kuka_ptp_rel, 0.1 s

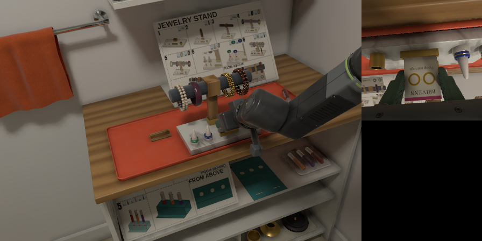R joints -48 19 122 -126 20 141, 403 345 66, 70 36 -62, -46 89 0, 49. Torso joints 253. Base. Camera -316 321 569, 81 18 -56, 15 -98 -11

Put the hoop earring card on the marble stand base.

PTP_REL {A1 0.15, A2 0.26, A3 0.08, A4 -1.03, A5 0.14, A6 0.97}
GRIP(39.9)
